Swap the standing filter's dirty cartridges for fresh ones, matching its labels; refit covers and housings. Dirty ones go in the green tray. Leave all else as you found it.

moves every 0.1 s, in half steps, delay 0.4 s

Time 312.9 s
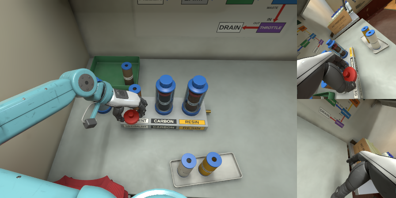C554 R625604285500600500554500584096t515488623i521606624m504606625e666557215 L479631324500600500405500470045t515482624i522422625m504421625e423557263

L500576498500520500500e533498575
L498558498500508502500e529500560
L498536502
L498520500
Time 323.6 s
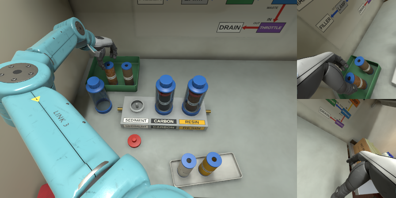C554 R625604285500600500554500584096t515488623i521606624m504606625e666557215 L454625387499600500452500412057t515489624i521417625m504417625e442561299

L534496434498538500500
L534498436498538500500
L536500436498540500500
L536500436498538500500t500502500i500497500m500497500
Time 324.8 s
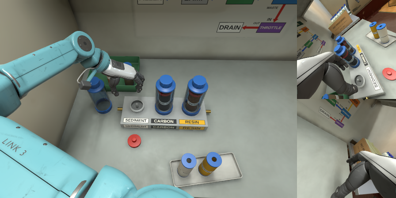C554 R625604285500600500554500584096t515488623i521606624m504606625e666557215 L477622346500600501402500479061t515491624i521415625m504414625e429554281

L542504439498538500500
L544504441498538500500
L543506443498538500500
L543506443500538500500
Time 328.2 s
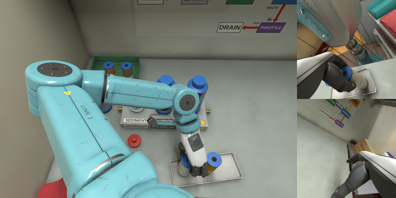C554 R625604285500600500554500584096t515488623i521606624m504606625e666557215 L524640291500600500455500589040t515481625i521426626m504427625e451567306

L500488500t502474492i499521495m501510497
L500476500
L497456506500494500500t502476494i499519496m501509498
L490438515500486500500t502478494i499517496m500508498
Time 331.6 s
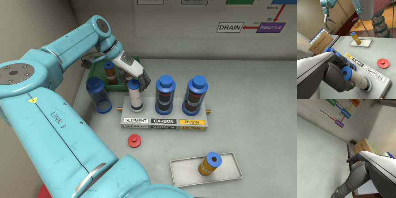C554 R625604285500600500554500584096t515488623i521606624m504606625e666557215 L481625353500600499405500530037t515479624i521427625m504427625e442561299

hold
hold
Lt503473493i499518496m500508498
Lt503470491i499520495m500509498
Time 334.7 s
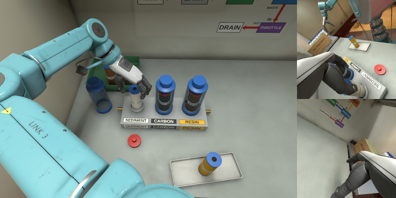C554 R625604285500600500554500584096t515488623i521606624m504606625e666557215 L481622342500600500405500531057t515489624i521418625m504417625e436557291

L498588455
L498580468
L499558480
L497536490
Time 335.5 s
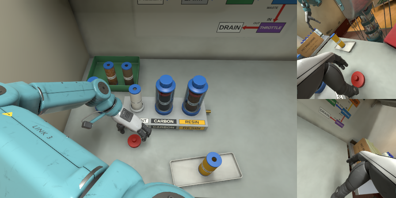C554 R625604285500600500554500584096t515488623i521606624m504606625e666557215 L479653320500600500405500531069t515495624i521411625m504411625e432557286

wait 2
L500510500
L502520498t500496500i500503500m500503500
L502534498i500502500m500501500
L500542500t500487500i500508500m500504500
L500538500t500499500i500501500m500500501
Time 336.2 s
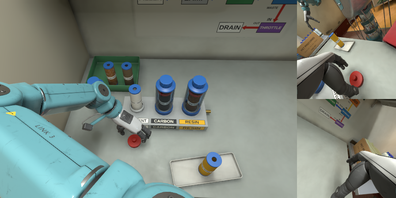C554 R625604285500600500554500584096t515488623i521606624m504606625e666557215 L479655320500600500405500531069t515495624i521411625m504411625e433557287

L500526500t500492500i500506500m500504500
L500514500t500499500i500502500m500502500
L500508500t500493500i500508500m500508500
Lt500497500i500505500m500512500
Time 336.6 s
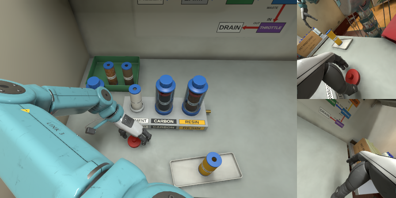C554 R625604285500600500554500584096t515488623i521606624m504606625e666557215 L479661320500600500405500531061t515490624i521414625m504413625e435560290

Li500505500
Lt500492499i500505500m500498500
Lt501481496i499511498m500499499
L498500500t502472494i499516497m500502499
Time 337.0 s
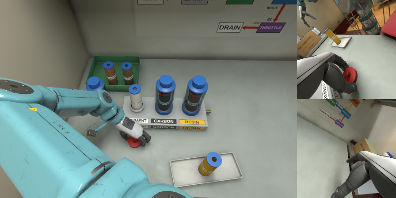C554 R625604285500600500554500584096t515488623i521606624m504606625e666557215 L479665319500600500405500531051t515485625i521420625m504419625e436562292

L498490500t502475495m500505499
L500476500500498500500t502474494i499520496m500509498
L506452503500488500500
L513428508500478500500
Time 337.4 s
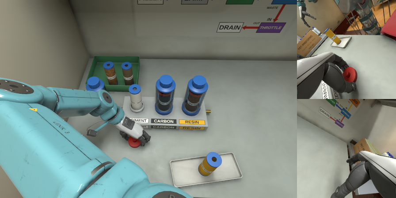C554 R625604285500600500554500584096t515488623i521606624m504606625e666557215 L479665319500600500405500531047t515483624i521421625m504421625e436562292

L520412515500470500500e470464452
L526406521500464500500
L528404532500462500500
L527406542500464500500
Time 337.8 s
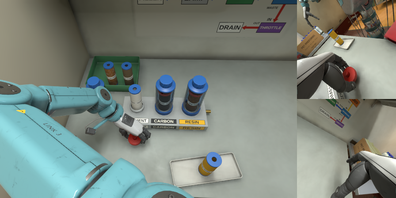C554 R625604285500600500554500584096t515488623i521606624m504606625e666557215 L480658320500600500403500525045t515482624i521422625m504421625e434559289

L521412555500464500500
L512418564498464498500
L501426573498464498500
L490434579500464500500
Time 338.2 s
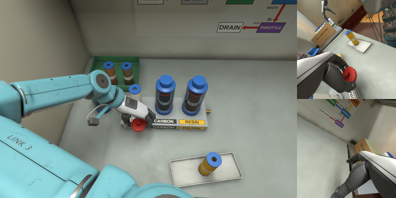C554 R625604285500600500554500584096t515488623i521606624m504606625e666557215 L485638325499600500400499499045t515482624i521422625m504422625e429552279

L480452578500466500500
L475468569500470500500
L479484552500480500500
L486496531502488500500
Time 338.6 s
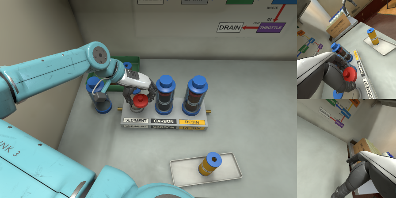C554 R625604285500600500554500584096t515488623i521606624m504606625e666557215 L487621340500600500404500473045t515482624i521422625m504422625e429549278

L492502513502494500500
hold
hold
hold
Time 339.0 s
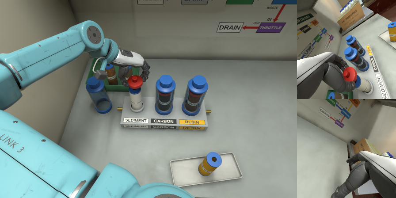C554 R625604285500600500554500584096t515488623i521606624m504606625e666557215 L483615353500600499410500456045t515482624i521422625m504422625e430551282

hold
L502510502497500508500
L506520503492500515500
L508528503489500521500
L508530503489500521500
L506526503492500517500
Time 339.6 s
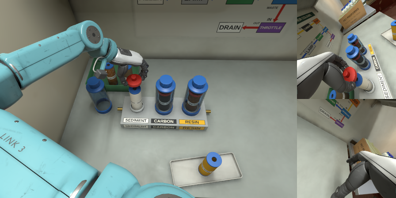C554 R625604285500600500554500584096t515488623i521606624m504606625e666557215 L482615354500600500411500454045t515482624i521422625m504422625e430551282

L504522500494500513500
L502514500497500508500
L500508500
L496504498
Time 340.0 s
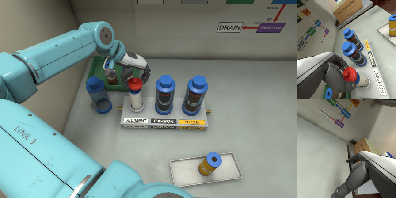C554 R625604285500600500554500584096t515488623i521606624m504606625e666557215 L483620354487599493412485455045t515482624i521422625m504422625e434554288

L494502497
L494500497
L494500497500500498500
L495502495503500490500
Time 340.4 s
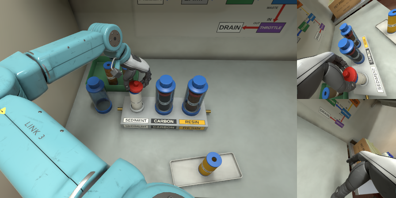C554 R625604285500600500554500584096t515488623i521606624m504606625e666557215 L483623354481598490413478455045t515482624i521422625m504422625e435556290

L495504495508500481500
L494506497511500477500
L494508497513500477500
L496512500510500485500
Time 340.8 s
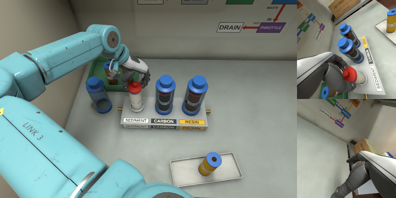C554 R625604285500600500554500584096t515488623i521606624m504606625e666557215 L482624353481598490413479455045t515482624i521422625m504422625e435555290

L500514502505500493500
L502514502500500496500
L500516500
L500516500
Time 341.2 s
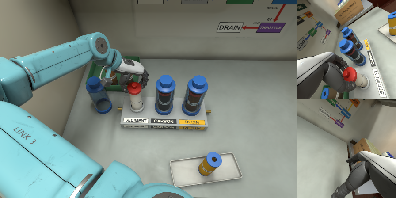C554 R625604285500600500554500584096t515488623i521606624m504606625e666557215 L481625353496600498411495455045t515482624i521422625m504422625e432552285

hold
hold
hold
hold
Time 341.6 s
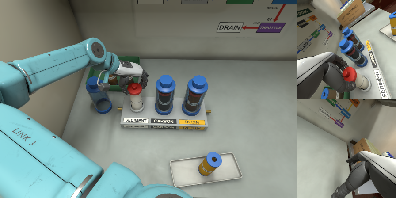C554 R625604285500600500554500584096t515488623i521606624m504606625e666557215 L481626353500600500411500454045t515482624i521422625m504422625e432552285

L498508500
L498504500t502480496i499515498m501505500
L500504500t501493499i500505500m500502500
Lt500501500i500499500m500499500
Lt500501500i500499500
Lt500501500i500498500m500498500
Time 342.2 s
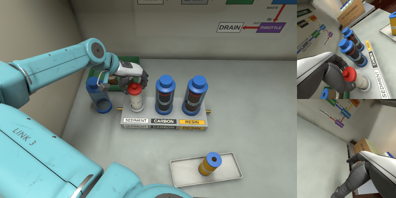C554 R625604285500600500554500584096t515488623i521606624m504606625e666557215 L481627353500600500411500454045t515482624i521422625m504422625e432552285

Lt500502500i500498500m500498500
Lt500507500i500495500m500494500
Lt500508500i500494500m500494500
Lt500505500i500497500m500497500
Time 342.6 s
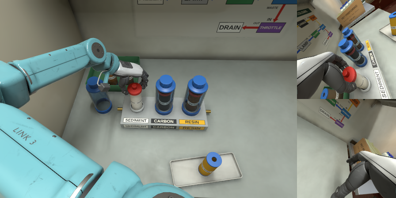C554 R625604285500600500554500584096t515488623i521606624m504606625e666557215 L481627353500600500411500454049t515484624i522420625m504420625e432552285

hold
L500498500t500502500i500499500m501499500
L500490500
L502480502
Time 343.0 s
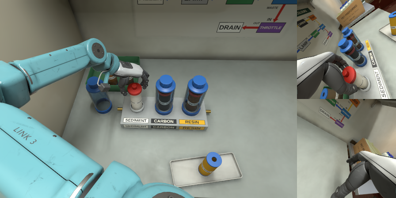C554 R625604285500600500554500584096t515488623i521606624m504606625e666557215 L481627353500600500411500454061t515491624i522415625m504415625e432553285

L502476502
L502478502
L500486502
hold
hold
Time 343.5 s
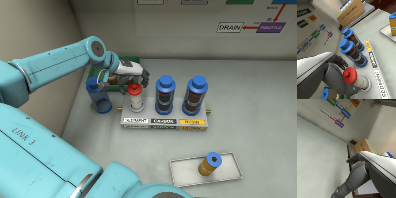C554 R625604285500600500554500584096t515488623i521606624m504606625e666557215 L482625353500600500411500455064t515493624i522414625m504414625e432552284

Lt500497500i499503500m500503501
Lt500491500i499508500m500508501
Lt500488500i500512500m500512500
Lt500488500i500512500m500512500
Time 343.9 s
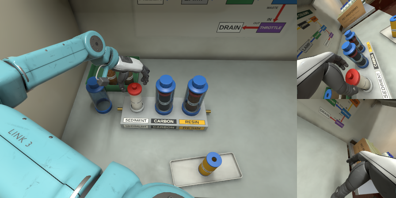C554 R625604285500600500554500584096t515488623i521606624m504606625e666557215 L482622354500600500411500455065t515493624i522414625m504414625e431552284

Lt500490500i500512500m500511500
Lt500491500i500505500m500505500
Lt500497500i500504500m500504500
Lt500497500
Lt500496499i500505499m500503499
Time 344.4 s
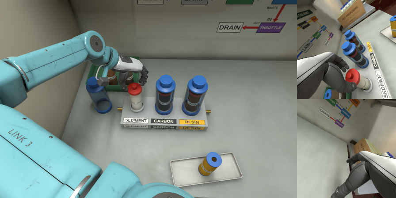C554 R625604285500600500554500584096t515488623i521606624m504606625e666557215 L482622354500600500411500454042t515482624i521425626m505425625e431552284

Lt500498500i500501500m500501500
hold
L500504500
L500510500
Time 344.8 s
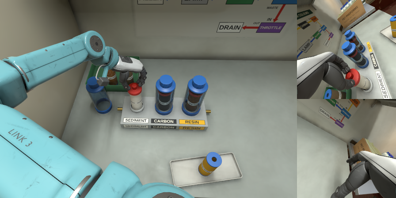C554 R625604285500600500554500584096t515488623i521606624m504606625e666557215 L482622354500600500411500454028t515475624i521432626m505432626e431552284

L500514500
L500518500
L500522500
L498528498m499499500
L498532498
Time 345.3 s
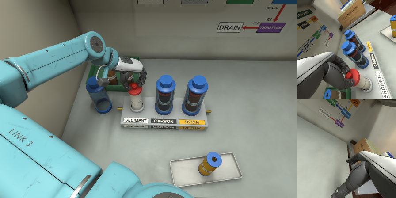C554 R625604285500600500554500584096t515488623i521606624m504606625e666557215 L482622354500600500411500454026t515474624i521433626m505433626e431552284

L498536498i500498500
hold
hold
Li500498501
